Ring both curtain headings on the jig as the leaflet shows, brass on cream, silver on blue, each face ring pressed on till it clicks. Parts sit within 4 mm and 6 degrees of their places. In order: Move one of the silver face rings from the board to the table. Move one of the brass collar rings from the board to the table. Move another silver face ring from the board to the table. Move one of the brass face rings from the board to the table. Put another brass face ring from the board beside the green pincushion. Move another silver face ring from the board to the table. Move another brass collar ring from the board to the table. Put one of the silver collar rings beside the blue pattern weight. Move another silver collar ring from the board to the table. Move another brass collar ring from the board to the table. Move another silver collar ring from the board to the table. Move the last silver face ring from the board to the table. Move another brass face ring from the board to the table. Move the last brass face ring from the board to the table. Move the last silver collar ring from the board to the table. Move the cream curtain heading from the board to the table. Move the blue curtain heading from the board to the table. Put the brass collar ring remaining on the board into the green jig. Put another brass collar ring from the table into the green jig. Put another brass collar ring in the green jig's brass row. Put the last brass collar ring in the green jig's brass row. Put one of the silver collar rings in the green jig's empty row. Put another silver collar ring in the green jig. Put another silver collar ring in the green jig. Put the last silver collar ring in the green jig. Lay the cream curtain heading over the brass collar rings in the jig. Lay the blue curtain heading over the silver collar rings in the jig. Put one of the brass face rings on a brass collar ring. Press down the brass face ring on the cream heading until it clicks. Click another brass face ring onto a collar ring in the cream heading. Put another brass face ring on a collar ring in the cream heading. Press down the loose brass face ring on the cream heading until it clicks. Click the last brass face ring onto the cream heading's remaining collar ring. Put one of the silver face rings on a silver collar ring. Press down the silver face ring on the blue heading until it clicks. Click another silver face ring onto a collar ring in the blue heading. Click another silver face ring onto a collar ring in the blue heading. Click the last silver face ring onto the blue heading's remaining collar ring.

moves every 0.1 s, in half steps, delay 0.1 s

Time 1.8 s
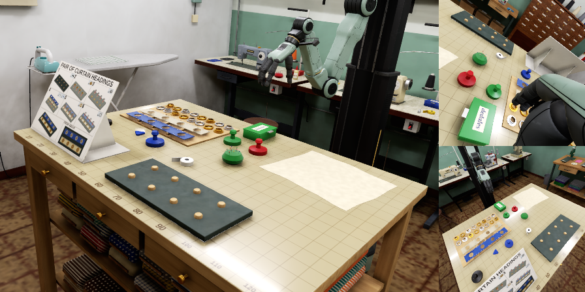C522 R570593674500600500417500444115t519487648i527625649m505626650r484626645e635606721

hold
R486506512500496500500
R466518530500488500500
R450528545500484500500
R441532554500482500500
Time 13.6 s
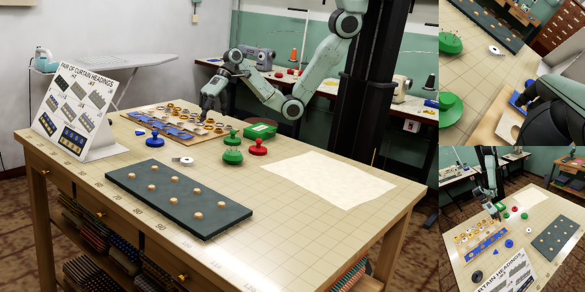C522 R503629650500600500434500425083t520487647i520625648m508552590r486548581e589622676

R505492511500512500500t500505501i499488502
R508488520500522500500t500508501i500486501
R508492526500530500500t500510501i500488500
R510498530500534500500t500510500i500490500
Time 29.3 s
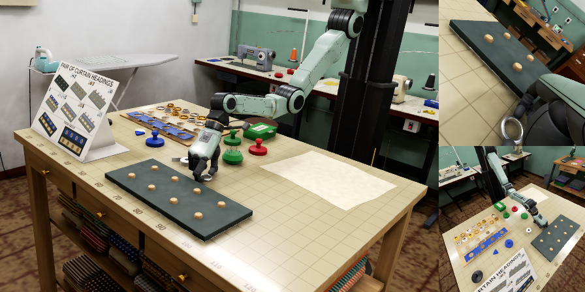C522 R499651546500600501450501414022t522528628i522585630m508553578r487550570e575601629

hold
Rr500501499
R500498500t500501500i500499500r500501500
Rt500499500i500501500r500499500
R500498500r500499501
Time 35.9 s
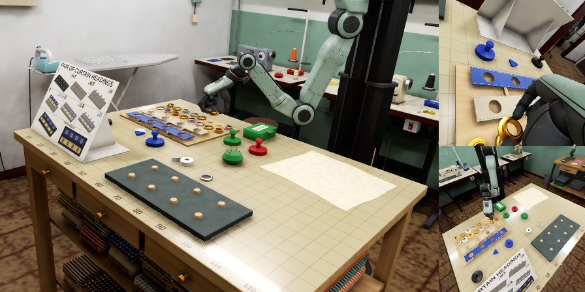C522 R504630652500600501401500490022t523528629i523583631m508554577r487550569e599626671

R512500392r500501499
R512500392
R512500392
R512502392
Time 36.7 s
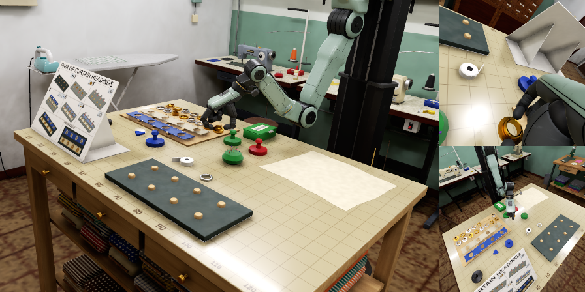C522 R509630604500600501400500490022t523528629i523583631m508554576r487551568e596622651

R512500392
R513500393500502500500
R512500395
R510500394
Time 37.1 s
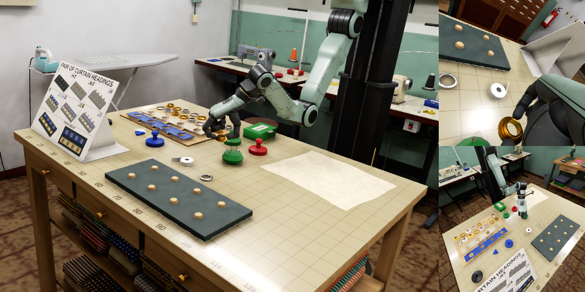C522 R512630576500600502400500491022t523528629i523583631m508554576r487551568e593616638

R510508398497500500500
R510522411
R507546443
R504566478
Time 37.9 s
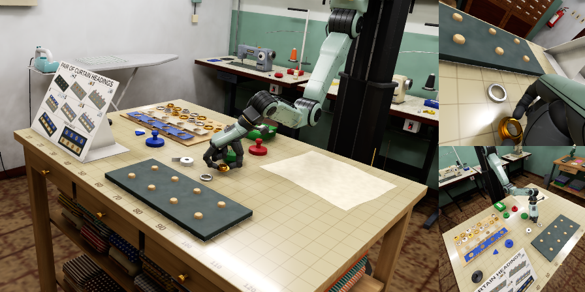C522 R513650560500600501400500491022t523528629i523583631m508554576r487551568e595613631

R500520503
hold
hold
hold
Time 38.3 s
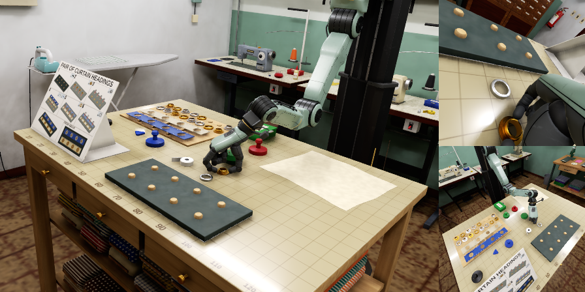C522 R513651560500600500400500491022t523528629i523583630m508554576r487551568e596614632

Rt500502499i500498500
R500504500t500501500i500500501
Rt500499500i500501500
R499502502
R500500503t500498500i500502500
R502492501t500498500
R500462500t499495500i499505500m500500501r500500501
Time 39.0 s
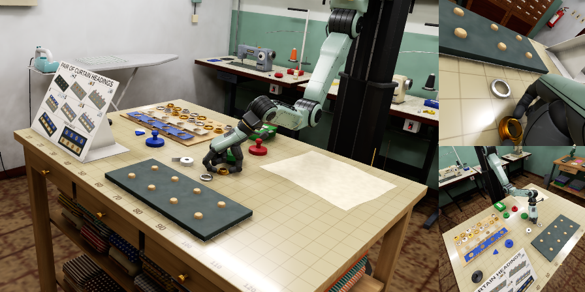C522 R513651560500600501400500491024t523526629i523585630m508554576r487551568e596614632

R499430502t499496500i499505500m500499506r500498505
R494414518m500500507r500497508
R492416539t500500499m500500507r500498508
R483442567m500500507r500499506
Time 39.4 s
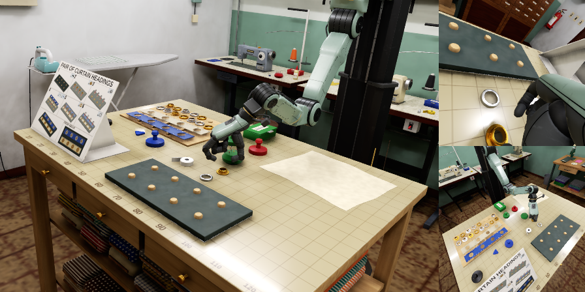C522 R513636563500600500400500491031t522522629i522590630m508553582r487549574e593612631

R479474591m500499506r500500504
R478492602501502498500
R476498604
R478500602
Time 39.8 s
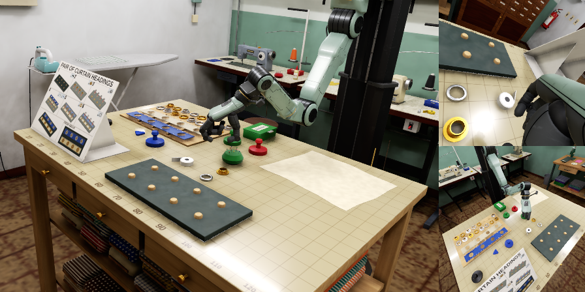C522 R508630583500600500400500492030t522522628i522590630m508552589r487548579e592617641

R478500602
R478500602500502500500
R478500602
R478500602503502500500
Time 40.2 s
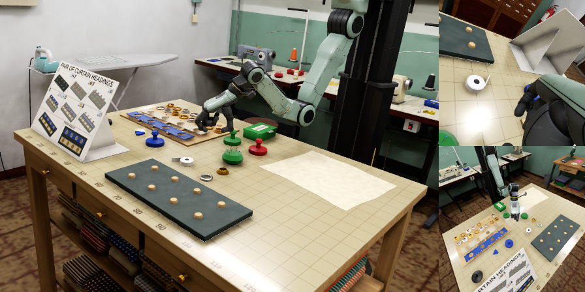C522 R503630609500600500400500493030t522522628i522590630m508552589r487548579e593621653

R476500601503502500500
R478500602
R478500602500502500500
R478500602
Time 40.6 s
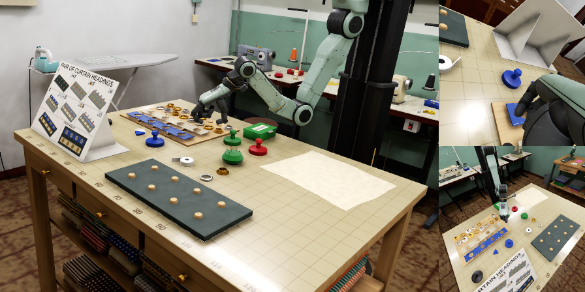C522 R498630629500600500400500493030t522522628i522590630m508552589r487548579e593623662

R478500602
R477500600
R477498600502502501500
R478498602
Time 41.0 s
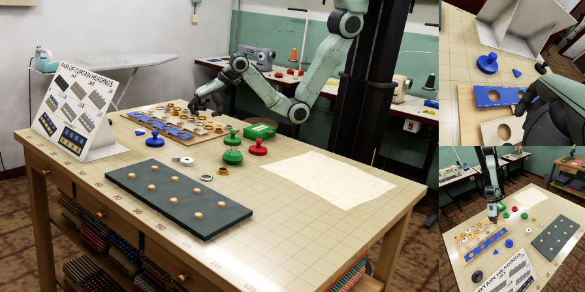C522 R493630651500600500400500494030t522522628i522590630m508552589r487548579e591623671

R478500602
R478500602501502498500
R477498600
R477500600502502501500
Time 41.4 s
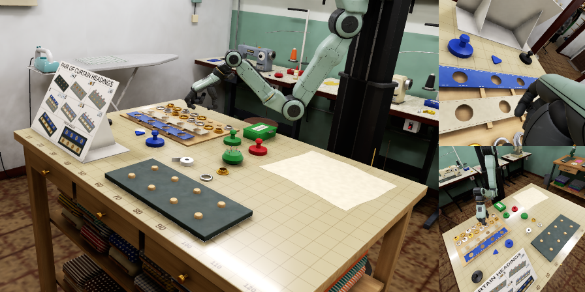C522 R488630675501600500400501495030t522522628i522590630m508552589r487548579e587621679

R479508601
R480518599500502500500
R479528594
R484534577502502501500
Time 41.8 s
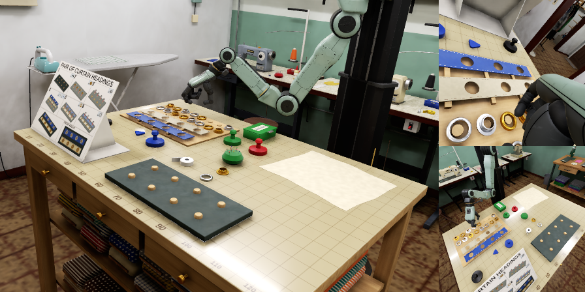C522 R483633699501600500400501496030t522522628i522590630m508552589r487548579e584619688

R488532558
R493518530
hold
R501500498
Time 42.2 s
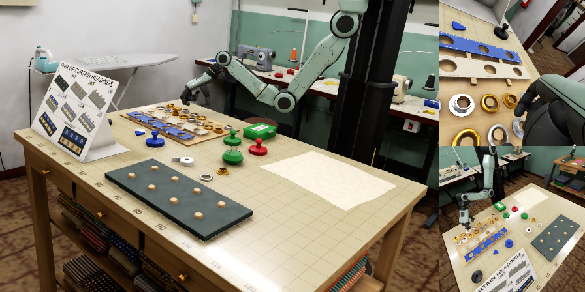C522 R481638708500600500400500497030t522522628i522590630m508552589r487548579e584619691

hold
hold
R500500500
R498514499
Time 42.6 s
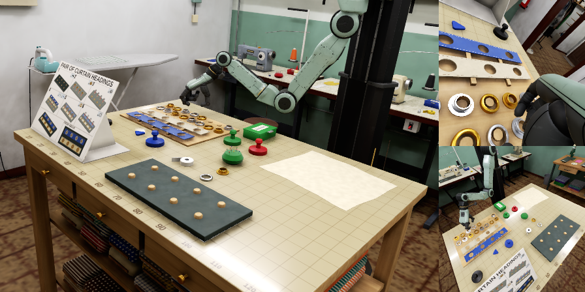C522 R481638707500600501400500497030t522522628i522590630m508552589r487548579e585619690

R498540499
R498554499
R498548499
R501532498
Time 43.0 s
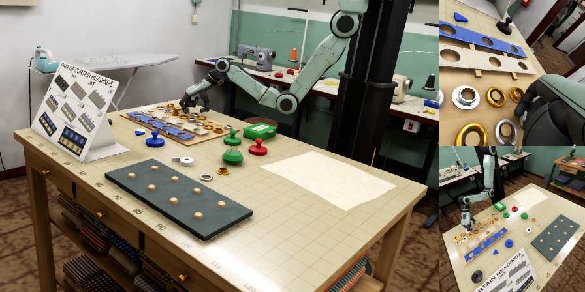C522 R481649707501600501400501497030t522522628i522590630m508552589r487548579e587620689

hold
hold
R500502500t500502501i500498501
Rt500505501i500495501
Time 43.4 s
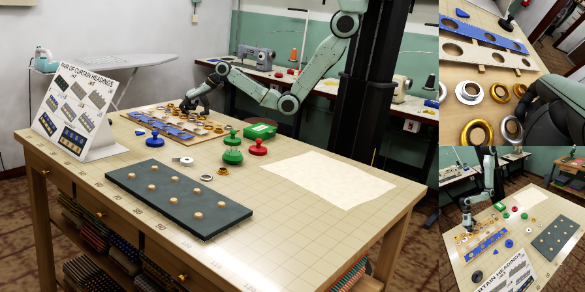C522 R481649707500600501400500497028t522523629i522589630m508552589r487548579e588621689

Rt500505500
Ri500495500
Rt500504499i501495500
Rt500500499i500498499
Rt500502499i500497499m500500497r500500497
Rm500500496r500500496
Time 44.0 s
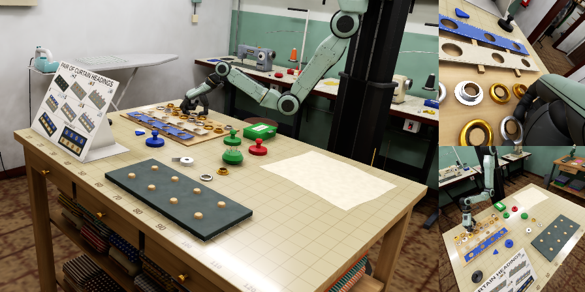C522 R481649707500600501400500497023t522526628i523585630m508552589r487548579e588621689

R500494500t500504500i500497500
R500462500m500500496r500500497
R501428496i501496499m500500496r500500497
R508414476t501503499i501496499m500500496r500500497
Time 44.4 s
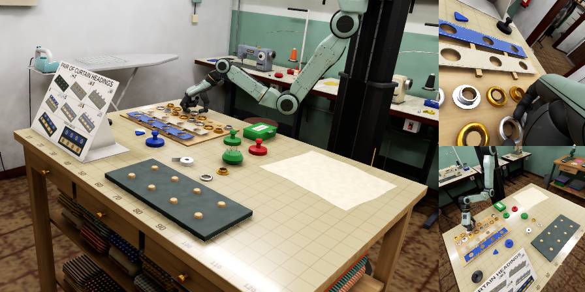C522 R481639706500600501400500497021t522528629i523584630m508552582r487549573e586619690

R515420452m500500496r500501497
R524450423r500501497
R529480402t500504499m500501497
R532496395i500496499r500501498
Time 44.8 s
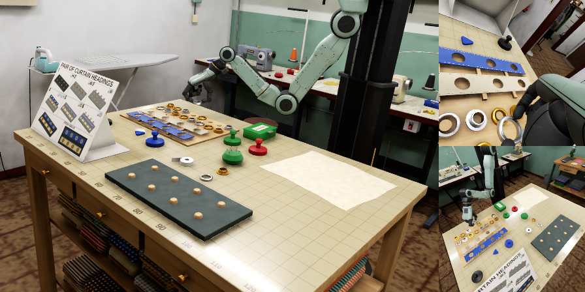C522 R486630691500600501400500497021t523528629i523584630m508553579r487549570e586620684

R534500396498498499500
R534500396
R532500398
R531502396
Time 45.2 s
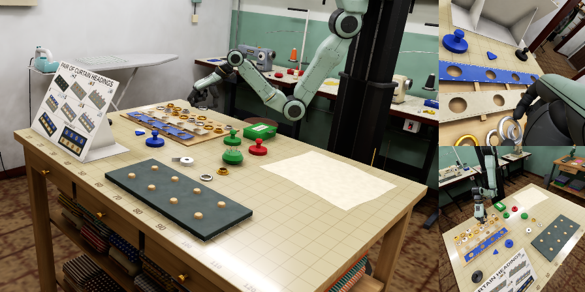C522 R493629668500600501400500496022t523528629i523584631m508553578r487550569e592623675

R531502396498498499500
R532500398
R532500398
R532500398500498500500
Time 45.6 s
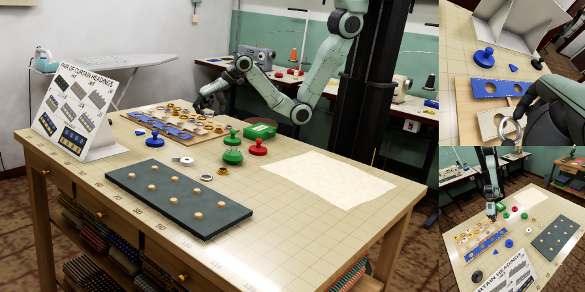C522 R500630645500600501400500496022t523528629i523584631m508553578r487550569e596625667

R531500396
R531500396498498499500
R532500398
R532500398
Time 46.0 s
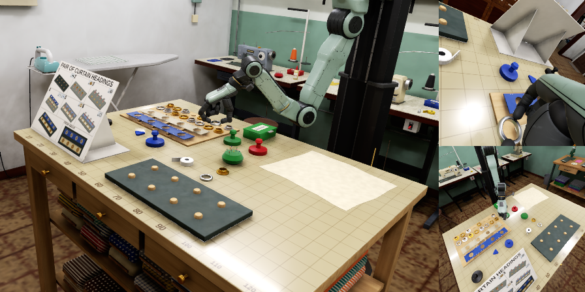C522 R507630621500600501400500495022t523528629i523584631m508553578r487550569e598624659

R534500396
R532500398
R531500396500498500500
R532500398
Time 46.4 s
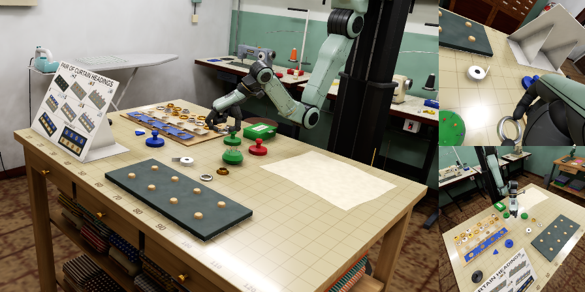C522 R514630598500600501400500494022t523528629i523584631m508553578r487550569e598622649

R532500398498498499500
R532500398
R532500398497498500500
R534500396
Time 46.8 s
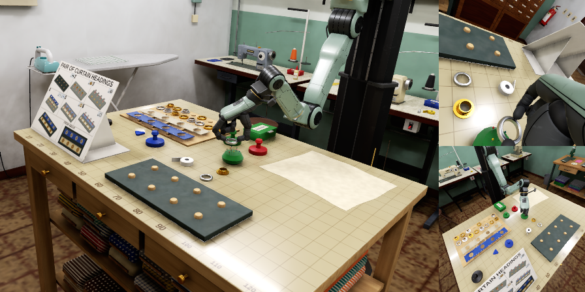C522 R522630575500600501400500493022t523528629i523584631m508553578r487550569e599618637

R532500398500498500500
R532500398
R531500396
R532498398497498500500
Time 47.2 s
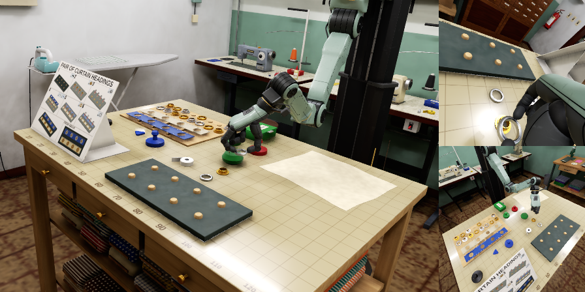C522 R530630549500600501400500493022t523528629i523584631m508553578r487550569e599610623

R531500399
R531508404
R528520414
R517544443
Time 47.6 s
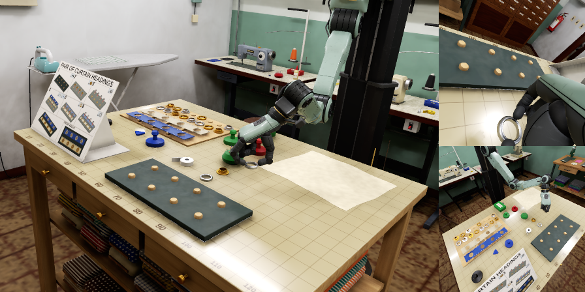C522 R536632530500600501400500492022t523528629i523584631m508553578r487550569e600601610

R506564478
R500570497
R499564502
R499550502
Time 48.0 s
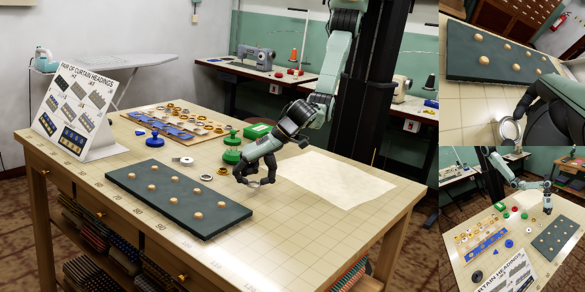C522 R537648527500600501400500492022t523528629i523584631m508553578r487550569e602602611

R499536502
R499518502t500503499
Rt500502499i501497499m500500501r500500501
R500508503m500500502r500500502
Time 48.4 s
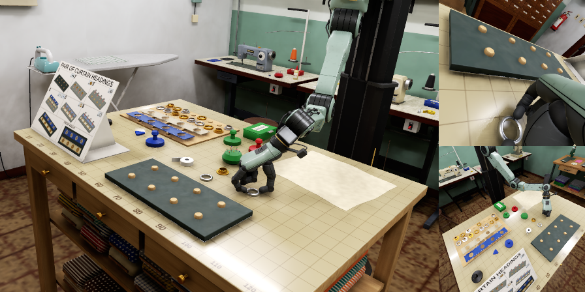C522 R537651527500600500400500492022t523528629i523584630m508553578r487550570e602602611

Rt499503499i500496499
Ri500497499m500500501r499500500
R499506502t500501500i500499500m500500499r500500499
Rt500499500i500500501
R499504502i500501500
R500502503t500498500
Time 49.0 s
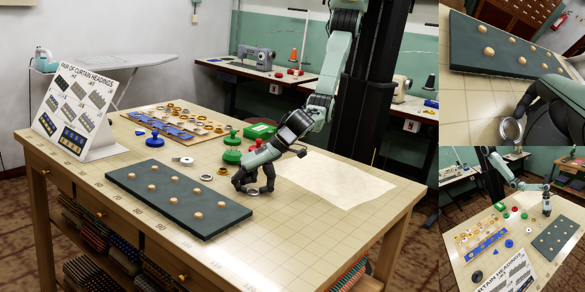C522 R536651527500600500400500492023t523527629i523585630m508553579r487550570e602602611

R500500503i500502500
R499492502t500496500i500504500
R500462500t500496500i500505500
R499428502m500499504r500499504
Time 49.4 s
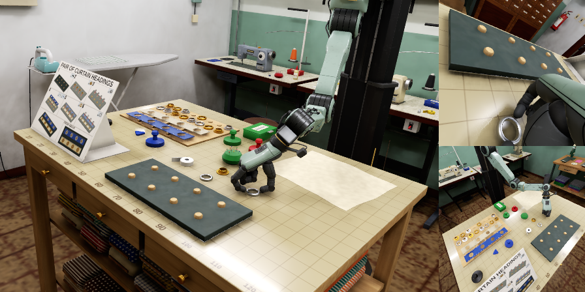C522 R537645527500600500400500492029t523523629i523589630m508553579r487550570e602602611

R494412518500498500500i499501500m500500507r500499506
R488416541t499500500m500500507r500499507
R479446569m500500506r500499505
R474476590501498498500m500500504r500499504
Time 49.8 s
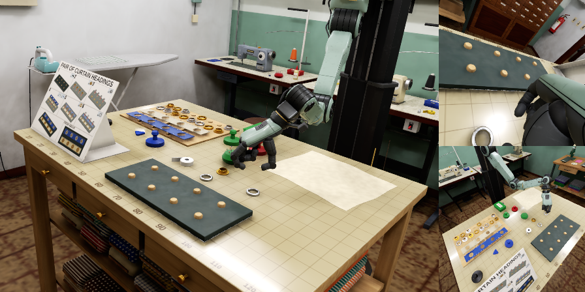C522 R533630538500600499400500491030t522522629i522589630m508553587r487548578e600604615

R472494603m500500503
R472498603503498500500
R472502603
R472502603503498500500
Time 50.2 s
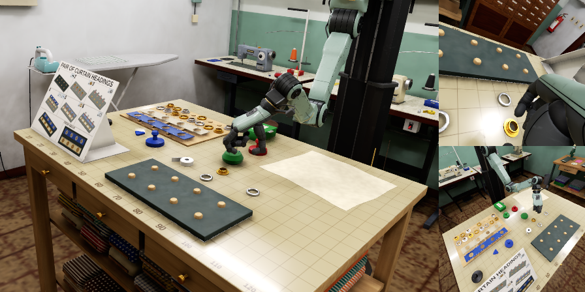C522 R528630558500600500401500489030t522522629i522589630m508553589r487548579e600614629

R471502605
R472502603500498500500
R472500603500498500500
R472500603
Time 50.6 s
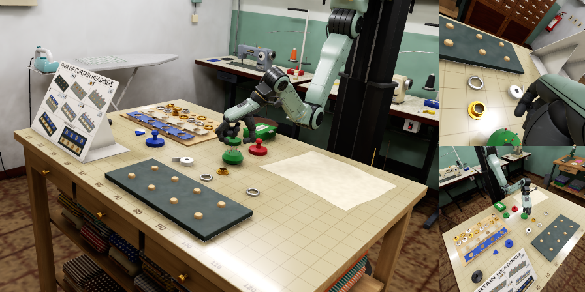C522 R522630581500600499401500488030t522522629i522589630m508553589r487548579e600620642

R472500600503498500500
R472500600
R472500600
R472500603500498500500
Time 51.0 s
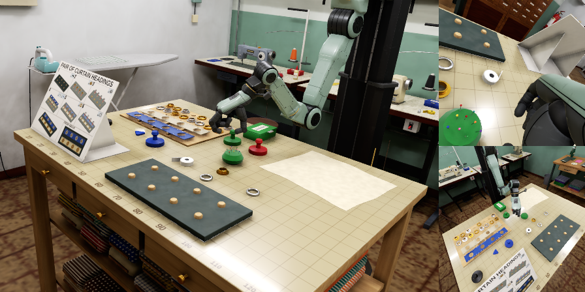C522 R515630604500600500401500486030t522522629i522589630m508553589r487548579e600624654

R472500600
R472500600
R472500600503498500500
R473502602
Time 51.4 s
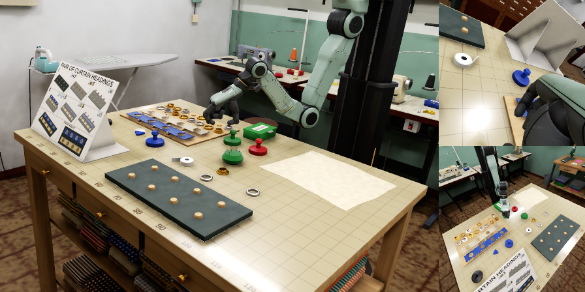C522 R508630630500600500401500484030t522522629i522589630m508553589r487548579e600625663

R473500602500498500500
R473498602
R472500603
R472500600502498501500
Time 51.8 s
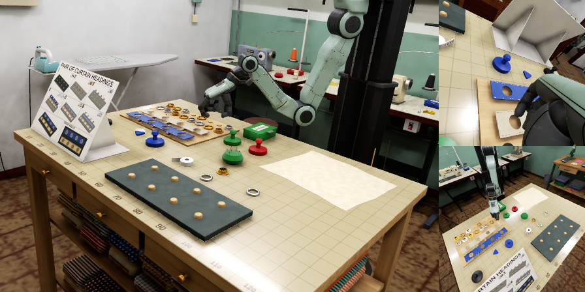C522 R502630653500600500401500483030t522522629i522589630m508553589r487548579e599626671

R472500600
R472500600
R472502600501498498500
R472506600
